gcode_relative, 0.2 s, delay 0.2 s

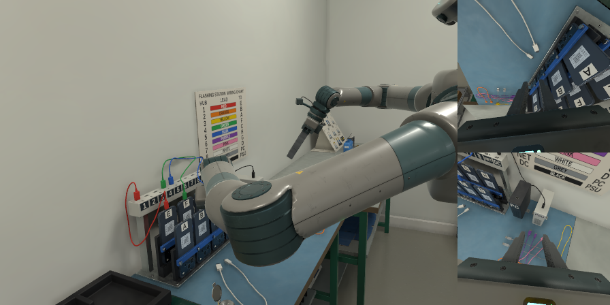R 597 -291 266, 52 12 -85, 23 -97 1, 46. L 650 168 153, 30 -55 -78, 88 48 0, 29. Base. Camera 152 966 566, 49 -84 -21, -87 -49 -5

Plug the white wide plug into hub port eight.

T1 G91 G1 X-5.0 Y-0.6 Z-0.9 A0.0 B0.1 C0.6 S45.9
T2 G91 G1 X0.4 Y1.9 Z-34.2 A-0.4 B-0.4 C1.3 S28.9
